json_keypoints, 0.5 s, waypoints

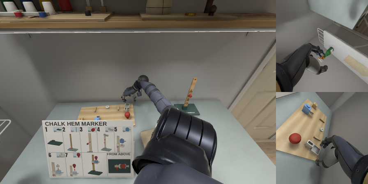R 448 -636 833, 2 -11 -99, 93 38 -2, 53, tips 15 13 124, 24 81 125, 6 81 125, -10 40 66, -21 39 60. L 640 110 1128, 58 72 -37, -58 69 43, 38, tips 15 -20 125, 24 -73 125, 6 -73 125, -10 -40 66, -22 -39 59. Base. Head -63 39. Camera 89 -77 1456, 35 -69 -63, -89 -46 0
{"right": {"points": [445.5, -622.5, 952.4, 414.1, -649.6, 834.0, 481.9, -622.0, 832.4], "thumb": [15.2, 12.6, 124.1], "index": [23.7, 80.8, 125.2], "middle": [5.9, 80.8, 125.1], "ring": [-9.8, 39.9, 65.8], "little": [-21.1, 38.7, 60.0]}, "left": {"points": [570.5, 22.6, 1172.1, 623.5, 129.6, 1140.6, 657.3, 89.6, 1115.4], "thumb": [14.5, -20.1, 124.5], "index": [24.1, -73.4, 125.5], "middle": [6.0, -73.0, 125.2], "ring": [-9.6, -40.0, 65.7], "little": [-21.6, -39.5, 59.4]}, "base": [0.0, 0.0, 0.000], "head": [-1.098, 0.680]}

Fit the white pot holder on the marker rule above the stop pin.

{"right": {"points": [470.6, -627.6, 926.7, 436.9, -640.5, 806.5, 505.3, -615.5, 806.8], "thumb": [15.3, 12.0, 124.0], "index": [23.7, 80.2, 125.2], "middle": [5.9, 80.4, 125.0], "ring": [-9.9, 39.9, 65.7], "little": [-20.8, 38.6, 60.1]}, "left": {"points": [570.5, 22.9, 1172.1, 623.3, 130.0, 1140.6, 657.5, 89.7, 1115.2], "thumb": [14.6, -19.6, 124.2], "index": [24.3, -73.8, 125.6], "middle": [5.9, -73.5, 125.3], "ring": [-9.7, -40.7, 64.9], "little": [-21.4, -39.5, 59.5]}, "head": [-1.097, 0.680]}
